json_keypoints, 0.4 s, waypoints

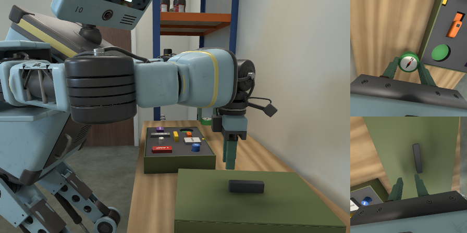R 565 -216 97, 0 1 -100, 9 -100 -1, 31. L 516 226 95, 0 1 -100, -98 -20 0, 51. Base. Camera 499 -786 341, -11 97 -23, 99 12 1
{"right": {"points": [565.6, -216.4, 216.9, 563.2, -189.9, 97.1, 567.8, -241.2, 96.7]}, "left": {"points": [516.2, 225.2, 214.7, 481.7, 218.7, 94.6, 551.2, 233.0, 94.8]}, "base": [0.0, 0.0, 0.000]}

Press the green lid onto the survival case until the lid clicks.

{"right": {"points": [604.7, -246.7, 208.9, 603.7, -221.4, 88.8, 607.2, -272.7, 89.0]}, "left": {"points": [446.9, 181.6, 214.7, 412.1, 175.2, 94.9, 480.1, 189.3, 94.5]}, "base": [0.0, 0.6, 0.000]}
